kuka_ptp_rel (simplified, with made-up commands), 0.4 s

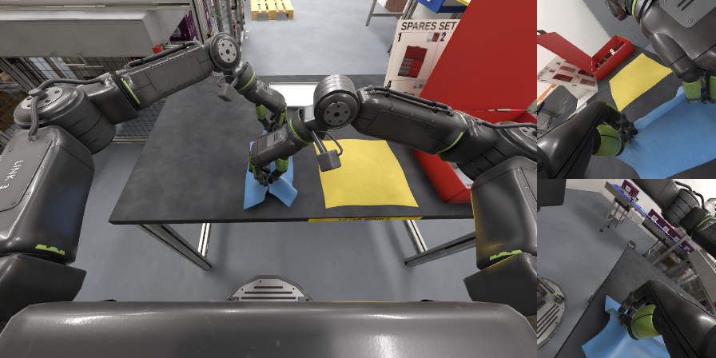R joints 80 35 -75 118 92 -65 -8, 357 -1 92, -1 0 -100, 1 100 0, 0, tips 16 43 122, 23 55 125, 4 55 125, -12 50 121, -28 52 109. L joints 89 21 -85 73 113 -65 -44, 528 -7 92, 0 -1 -100, 1 100 -1, 0, tips 16 -47 123, 28 -52 126, 4 -54 125, -13 -48 122, -27 -50 109. Torso joints 363. Base. Head 0 55. Camera 96 0 471, 57 0 -82, 0 -100 0

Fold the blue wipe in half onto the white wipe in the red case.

R: PTP_REL {A1 5.20, A2 -0.59, A3 2.31, A4 -0.98, A5 5.49, A6 -2.78, A7 1.13}
L: PTP_REL {A1 3.47, A2 -0.48, A3 2.19, A4 -1.05, A5 1.37, A6 -3.98, A7 1.59}
L: GRIP(0.3)
SET_torso({t1 -1.5})
